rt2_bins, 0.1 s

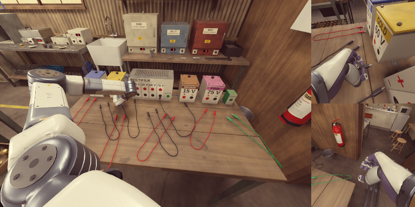R 526 -289 302, 42 28 -86, 55 -84 0, 22, tips 15 29 124, 21 65 126, 4 65 125, -12 66 122, -28 68 109. L 457 617 22, 44 25 -86, 68 -72 14, 1, tips 18 -34 106, 19 -56 108, 6 -44 67, -10 -40 59, -21 -40 54. Base. Head 39 41. Camera 116 52 544, 59 47 -66, 62 -78 0

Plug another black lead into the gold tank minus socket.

0 128 128 128 128 128 128 198 128 128 128 128 128 128 128 128 128 128 128 128 128 128 128 123 135 130 122 123 121 255 128 128 128 128 128 128 128 128 127 128 128 128 128 127 127 128 128 128 128 128
